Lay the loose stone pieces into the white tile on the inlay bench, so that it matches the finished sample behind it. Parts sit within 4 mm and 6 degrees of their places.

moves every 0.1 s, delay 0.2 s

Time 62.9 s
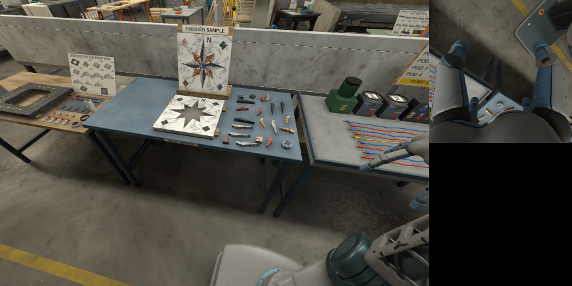C547 R639606313500600500405500532160t500407658i593500658m500593658r407500658e592550264

hold
Ri503500499r497500499
Ri511500495r489500495
Ri518500490r482500490
Ri523500486r477500486
Ri515500490r485500490
Ri514500490r486500490
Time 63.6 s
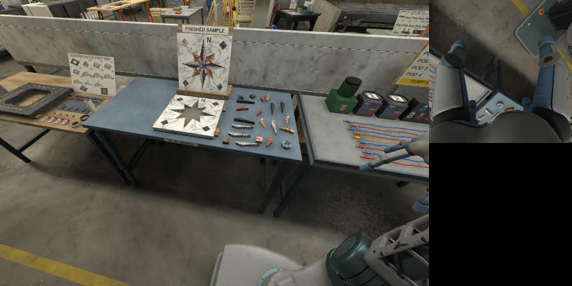C547 R639606313500600500405500532160t500407658i605500652m500593658r394500652e592550264

Ri509500492r491500492
hold
Rt500501500m500499500
R500500500500503500500t500512500m500488500
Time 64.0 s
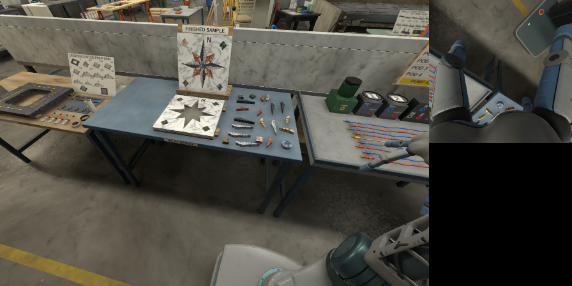C547 R639606313500600500405500532160t500407658i622500640m500593658r378500640e592550264

R500500500500507500500
R500500500500506500500t500511499m500489499
R500500500500503500500t500510499m500490499
Rt500511500m500489500
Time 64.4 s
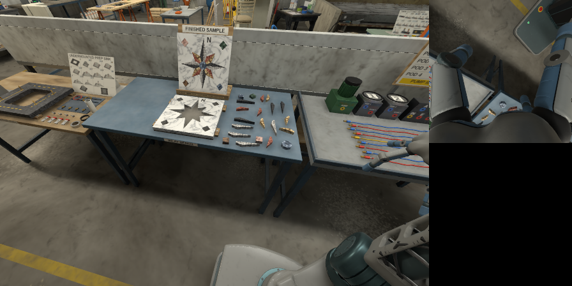C547 R639606313500600500407500538146t500418658i624500638m500583658r376500638e592550264

Rt500513500m500488500
Rt500513500m500488500
Rt500512500m500488500
Rt500512500m500488500
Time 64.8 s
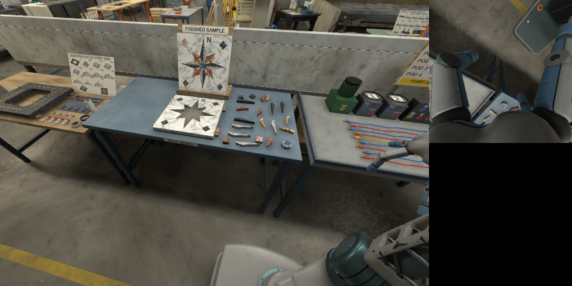C547 R639606313500600500408500539119t500432657i624500638m500570658r376500638e592550264

Rt500512500m500488500
R500499500t500512500m500488500
R500494500t500512500m500488500e501494499
R500487500t500512500m500488500e501487499
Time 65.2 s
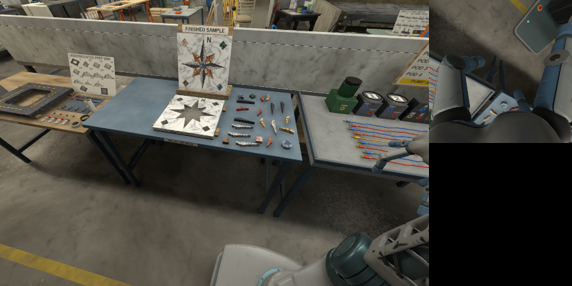C547 R639606313500600500408500539090t500447657i624500638m500556658r376500638e592550264

R500482500t500512500m500488500e501482500
R500484500t500512500m500488500e500484500
R500491500t500512500m500487500e500491500
Rt500505500m500487500
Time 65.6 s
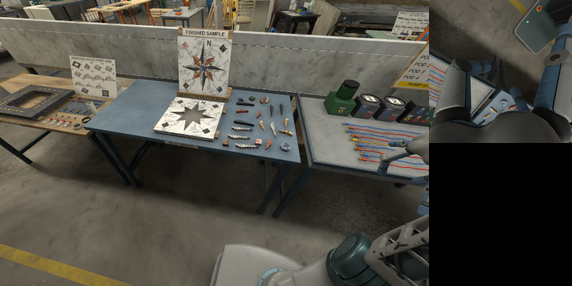C547 R639606313500600500408500539065t500460657i624500638m500544658r376500638e592550264

R500500500t500505500m500494500
Rt500502500m500495500
Rt500505499i499500501m500496498r501500501
Rt500501500i500500499m500498500r500500499
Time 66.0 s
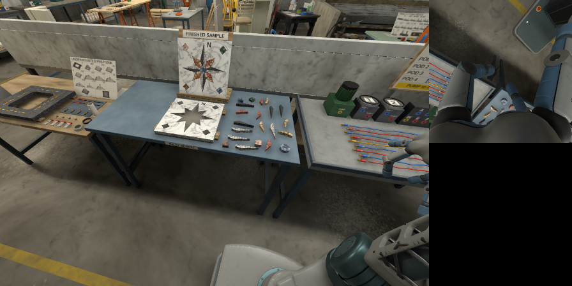C547 R639606313500600500408500539040t500471658i624500638m500530658r376500638e592550264

Ri500500499m500499500r500500499 B501500503
Ri501500499r499500499 B504500511
Rt500499500 B508500521
B512500531
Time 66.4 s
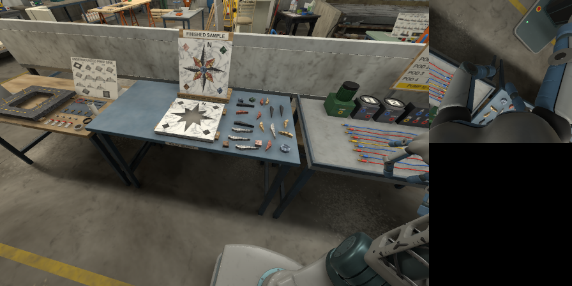C547 R639606313500600500408500539036t500473657i623500638m500528657r377500638e592550264

R499500501 B515501540
R499500501 B518501548
B520501554
B523501560
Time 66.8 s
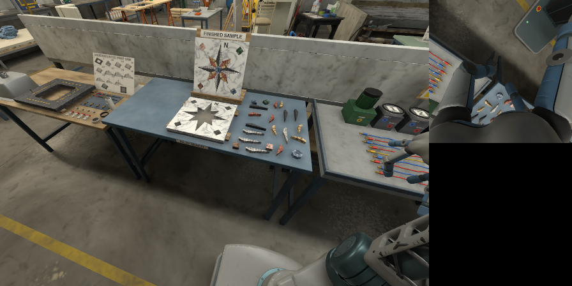C547 R639606313500600500408500539037t500472657i625500637m500528657r375500637e592550262

B525502566
B527502571
R499499501 B529502574
B530502576
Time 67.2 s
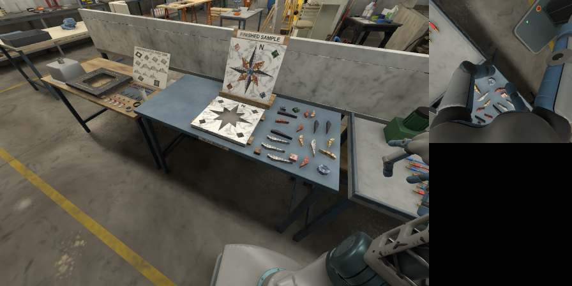C547 R639606313500600500408500539037t500472657i625500637m500528657r375500637e592550261

B530502578
B529502577
B529502576
B528502574
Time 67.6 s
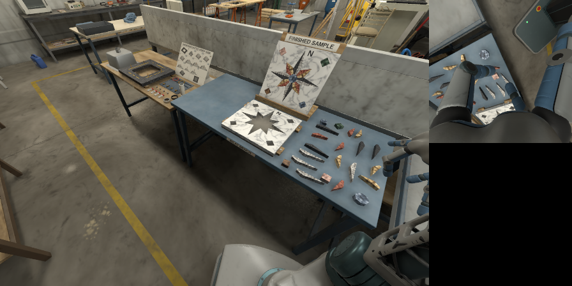C547 R638606313500600500408500539037t500472657i625500637m500528657r375500637e592550261

B527502570
B525502565
B523502559
B521502552
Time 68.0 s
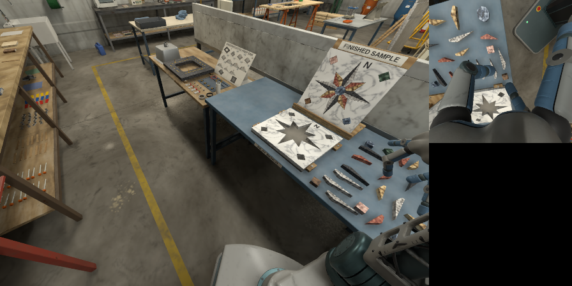C547 R638606313500600500408500539037t500472657i625500638m500528657r375500637e592550261

B518501544
B514501536
B511501529
R500500499 B508501521
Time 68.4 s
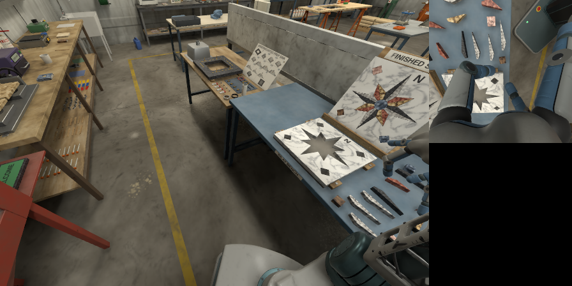C547 R638606313500600500408500539037t500472657i625500638m500528657r375500637e591550262

B504501511
R501500498 B502501501
B504501491
B508500480
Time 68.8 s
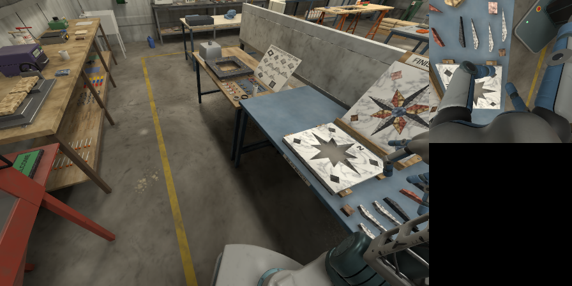C547 R639606313500600500408500539037t500472657i625500638m500528657r375500637e591550264

R501501501 B513500468
B517500458
B521500449
B525499440
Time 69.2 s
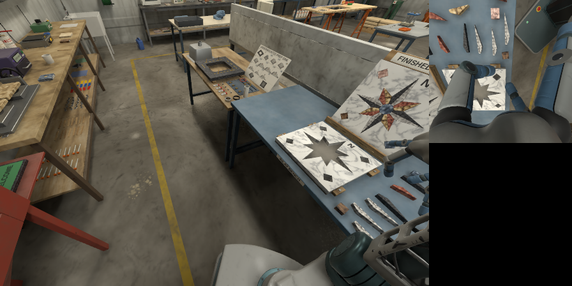C547 R639606313500600500408500539037t500472657i625500638m500528657r375500637e591550264

R501500500 B528499432
B530498426
R500500499 B532498421
B533497418
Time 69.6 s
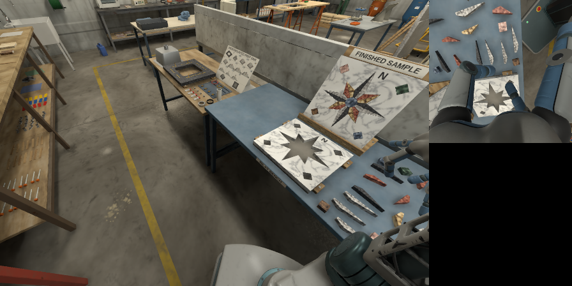C547 R639606313500600500408500539037t500472657i625500638m500528657r375500637e590550263

B534497417
B535497418
B535497421
B533497423
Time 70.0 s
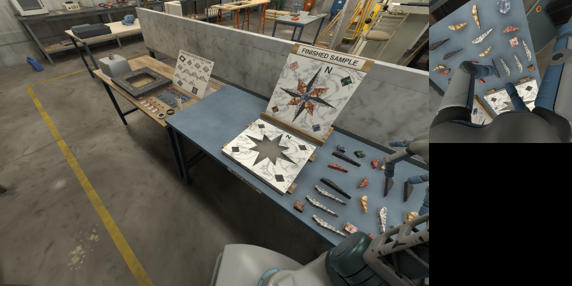C547 R639606313500600500408500539037t500472657i625500638m500528657r375500637e591550264

B531497427
B529497433
B526497441
B523498450
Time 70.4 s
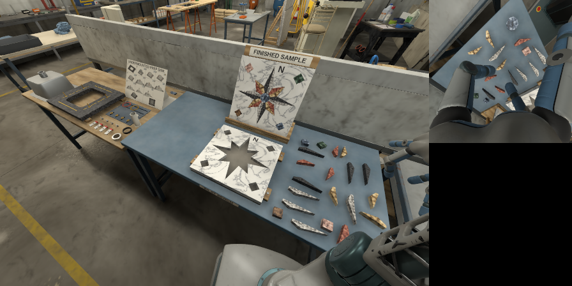C547 R639606313500600500408500539037t500472657i625500638m500528657r375500637e590550264

B519498459
B515498468
R499499500 B511499477
R499499501 B506499488
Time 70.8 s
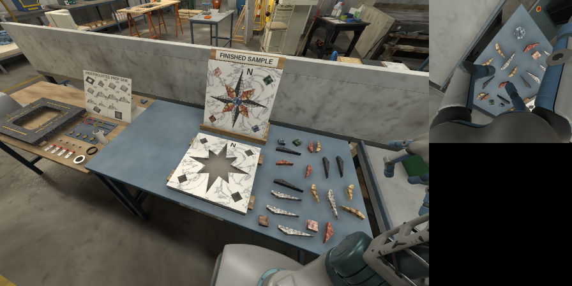C547 R639606313500600500408500539037t500472657i625500638m500528657r375500637e590550263

hold
hold
hold
hold
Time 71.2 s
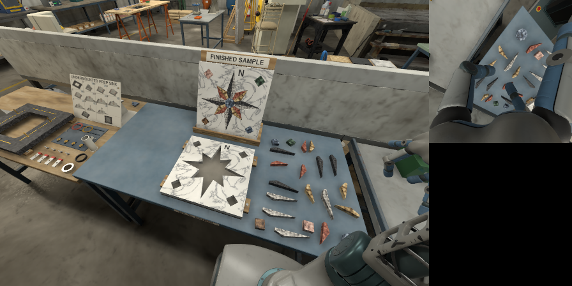C547 R639606313500600500408500539037t500472657i625500638m500528657r375500637e591550264

R504502502e519502492 B500500500
R504506504e534506484
R502512504e536511484
R499518508e531516493
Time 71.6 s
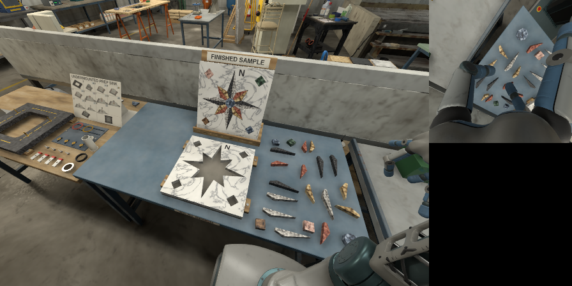C547 R640606314500600500408500539037t500472657i625500638m500528657r375500637e594550262

R499522511
R503531516
R505540520
R504547522
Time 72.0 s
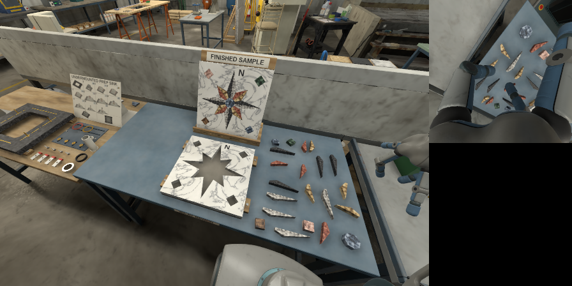C547 R640614318500600499408501539037t500472657i625500637m500528657r375500637e608557260

R504550522
R505550520
R505550518
R504546515500499500500
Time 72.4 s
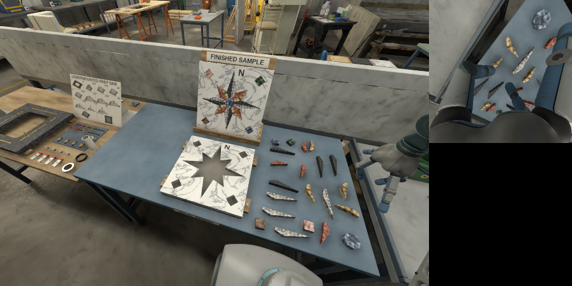C547 R642635327500600499408500539037t500472657i625500638m500528657r375500638e616576267

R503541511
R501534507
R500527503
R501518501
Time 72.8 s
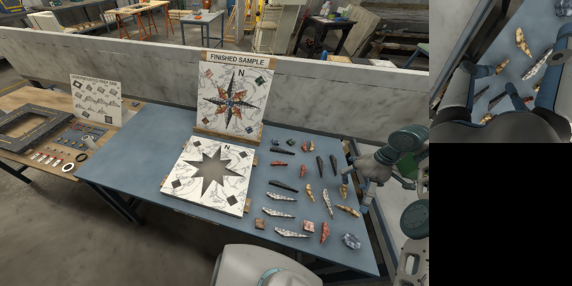C547 R644652332499600499408500538037t500472657i625500638m500528657r375500638e620595274

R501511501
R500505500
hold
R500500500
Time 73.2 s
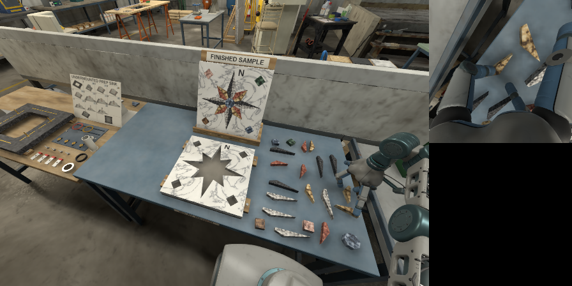C547 R644661333500600499408500538037t500472657i625500638m500528657r375500638e621604275

hold
hold
R500496500
R499491501
R491488506500502500500
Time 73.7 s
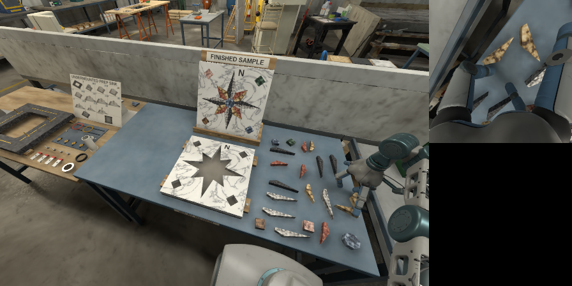C547 R644661333500600499408500538037t500472657i625500638m500528657r375500638e621605275

R481487512500504500500
R469490520500506500500
R461494526500508500500
R457497530500509500500
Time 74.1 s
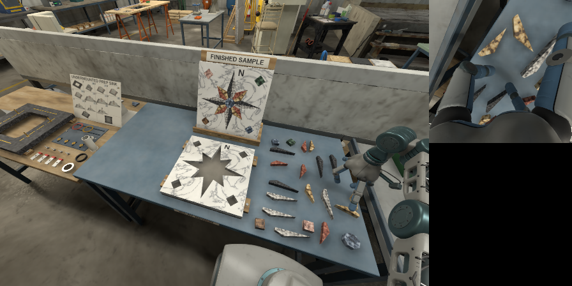C547 R638656337500600500409500542037t500472657i625500638m500528657r375500638e618600276

R455500531501509500500
R458503528501508500500
R464505524500507500500
R472509519500506500500
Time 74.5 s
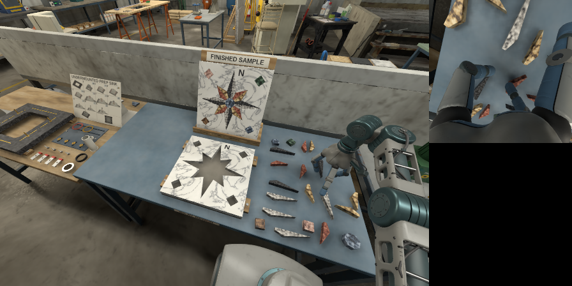C547 R620656350500600500416500554037t500472657i625500638m500528657r375500638e610599284

R479512514500504500500
R488511508
R495509503501501500500
R499505500
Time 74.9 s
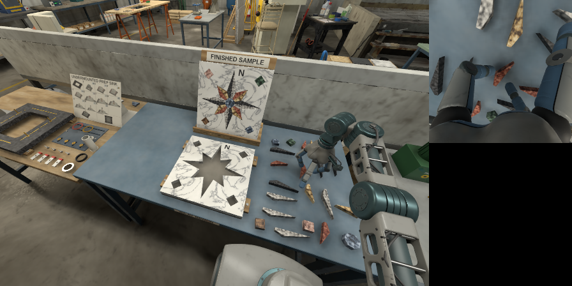C547 R609660358500600500420500560037t500472657i625500638m500528657r375500638e604603291

hold
R500500501
hold
R500500500
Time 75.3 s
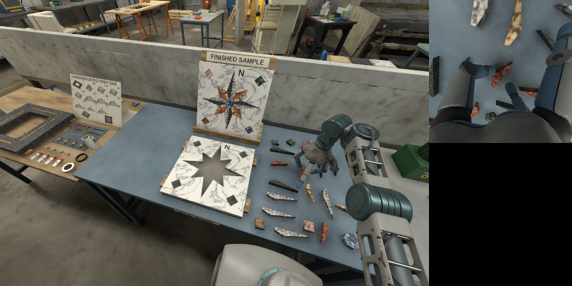C547 R608661358500600500421500561037t500472657i625500638m500528657r375500638e603605291

R500504499
R499508500
R500510500
R500511500
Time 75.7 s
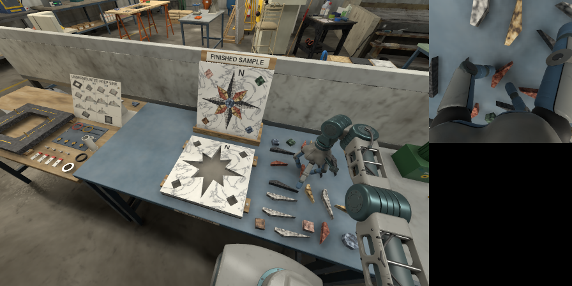C547 R608662358500600500421500561037t500472657i625500638m500528657r375500638e603606291

R500509500
R500507500
R500504500
hold
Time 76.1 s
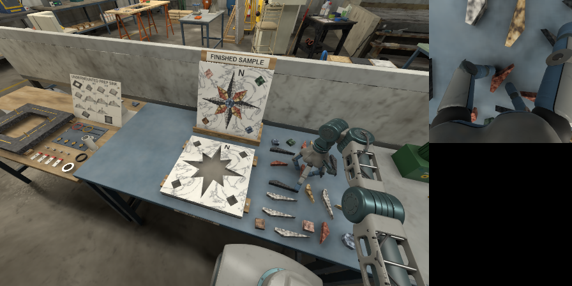C547 R608667358500600500421500561037t500472657i625500638m500528657r375500638e603610292

hold
Rt500503500m500497500
Rt500505500m500495500
Rm500495500
Rt500505500m500495500
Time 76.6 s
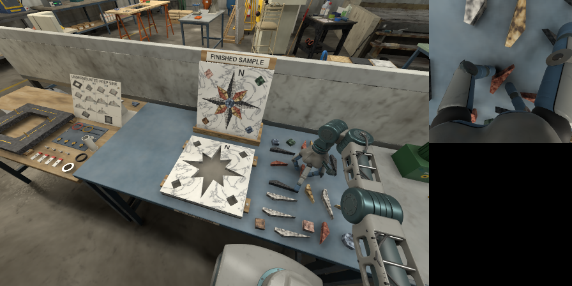C547 R608668358500600500421500561034t500474657i625500638m500527657r375500638e603611291

Rt500505500m500495500
Rt500505500m500495500
Rt500505500m500495500
Rt500505500m500495500
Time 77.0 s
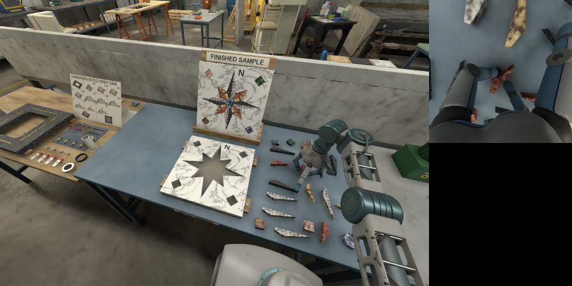C547 R608668358500600500421500561022t500480657i625500638m500521657r375500638e603611291

Rt500505500m500495500
Rt500501499m500498499
Rt500504497i497500502m500493496r503500502
Rt500507495i493500506m500488493r507500506
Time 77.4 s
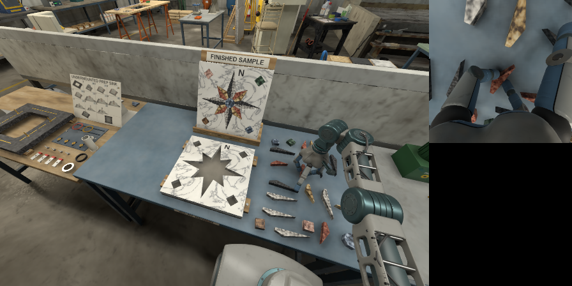C547 R608667358500600500421500561014t500484658i625500638m500517658r375500638e603611291

Rt500509495m500486492
R500499500i493500505r507500505
R500497500i493500505r507500505
R500494500i493500505r507500505
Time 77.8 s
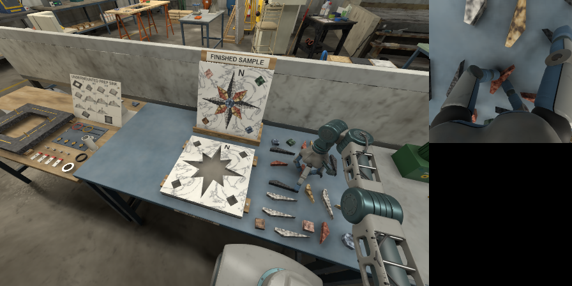C547 R608668358500600500421500561012t500485656i619500643m500516657r381500643e603611291

R500490500i493500505m500486493r507500505
R498482500i493500505r507500505
R494473499500499500500i493500504r507500504
R479473497500494500500i493500504r507500504
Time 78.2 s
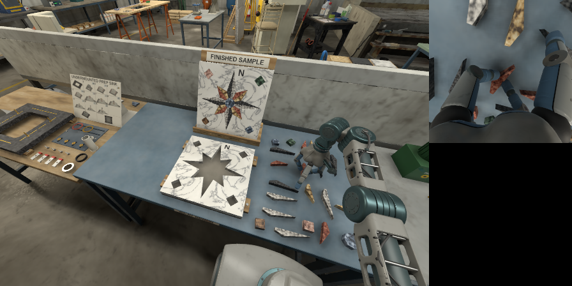C547 R608664358500600500421500561012t500485656i611500648m500516657r389500648e603609291

R462478496499489500500i492500504r508500504
R450487495499487500500
R446494494500486500500i495500503r505500503
R445498493500485500500e470498494
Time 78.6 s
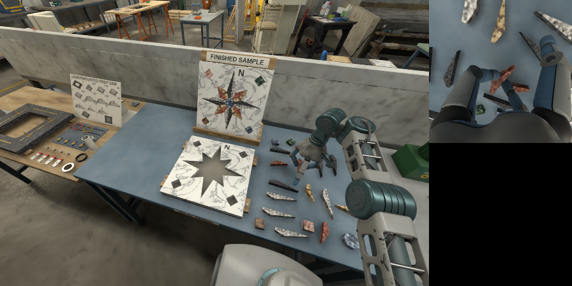C547 R596654357500600500415500552012t500485656i602500653m500516657r398500653e599599291

R444500493500485501500e471498495
R444500493500485501500i498500501r502500501e475498501
R445500493500485500500e474499502
R445501493499486500500e474499504
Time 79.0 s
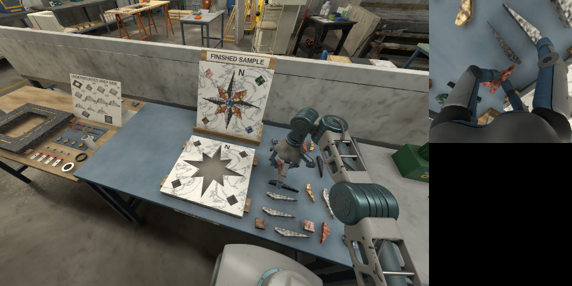C547 R572653355500600501405500532012t500485656i599500655m500516657r401500655e587597289

R444500493499486501500
R445500494500485501500
R445500494500485500500
R444500493500485500500
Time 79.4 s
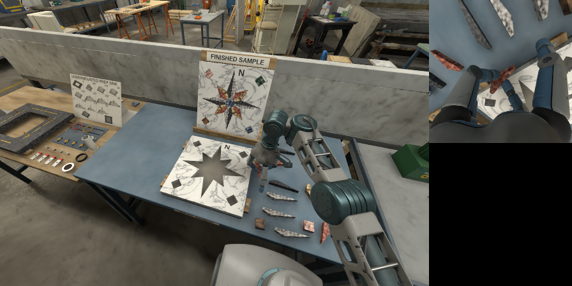C547 R548653352500600500401500510012t500485656i598500656m500516657r402500656e575597291

R445501494500486501500
R451502494500487501500
R457504495500488500500
R465506496501491500500
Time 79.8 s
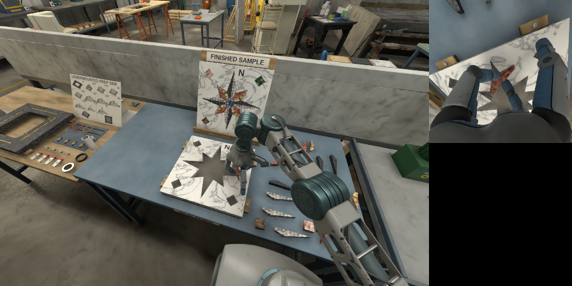C547 R524654350499600500401499488012t500485656i598500656m500516657r402500656e564597295

R473508497501493501500
R483508497500495501500
R492507499
hold
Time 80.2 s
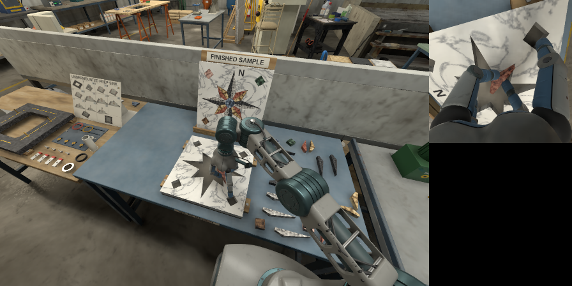C547 R510657348499600500403499475012t500485656i598500656m500516657r402500656e556600299

R499501500
R500500500
hold
hold
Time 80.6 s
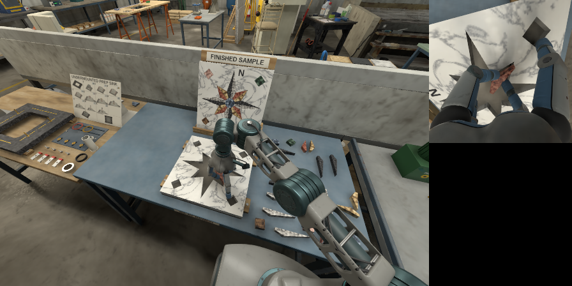C547 R508658348499600500403499474012t500485656i598500656m500516657r402500656e555602300

R500501500
R500502501500500501500
R500504501
R500505500
R500504500
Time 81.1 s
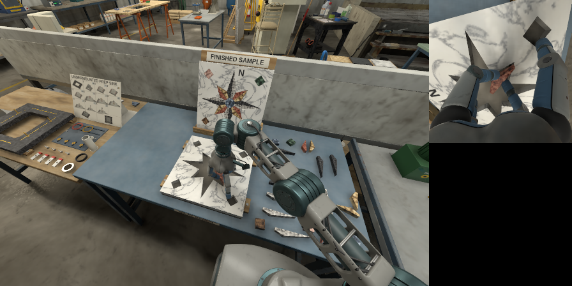C547 R508659348499600500403499474012t500485656i598500656m500516657r402500656e555602300

R500503500
R500502500
R500502499
hold
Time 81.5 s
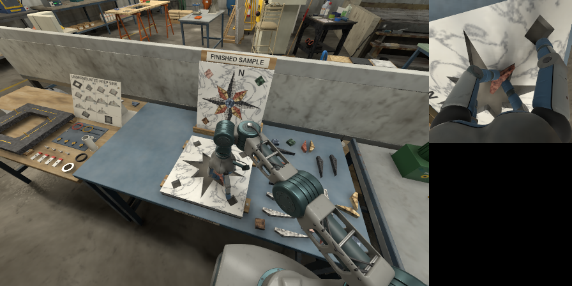C547 R508660348498600500403498474012t500485656i598500656m500516657r402500656e555604300

hold
hold
hold
Re499499492
Re498498487
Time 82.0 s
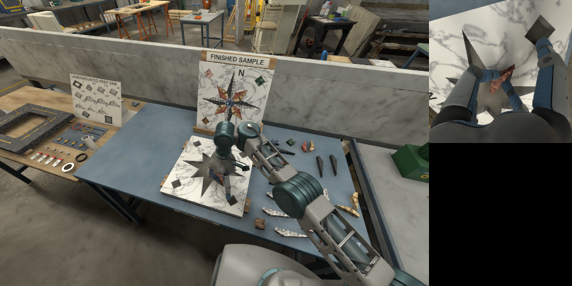C547 R508661348498600500403498474012t500485656i598500656m500516657r402500656e555605300

Re497497486
Re496497486
Re495494487
Re494492488
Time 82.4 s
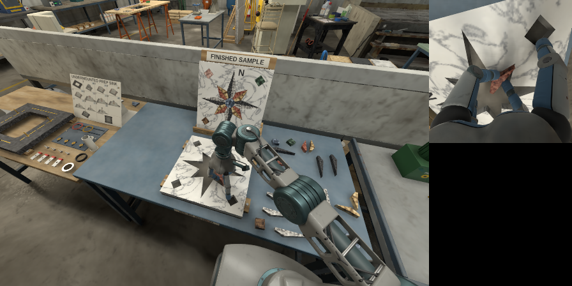C547 R508661348498600499403498474012t500485656i598500656m500516657r402500656e554603296

Re494486488
R500499499e496482493
Re498479498
Re500474501
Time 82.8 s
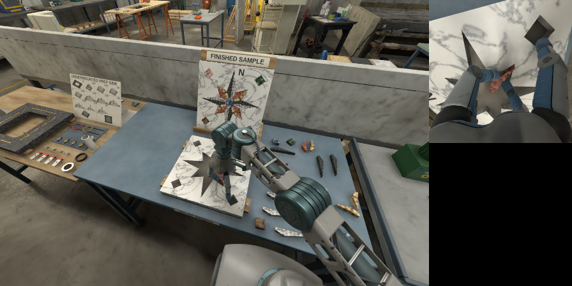C547 R508661348498600499403498474012t500485656i598500656m500516657r402500656e553598291

Re502473503
Re502473506
Re503472507
Rt500508497m500485492e502473509
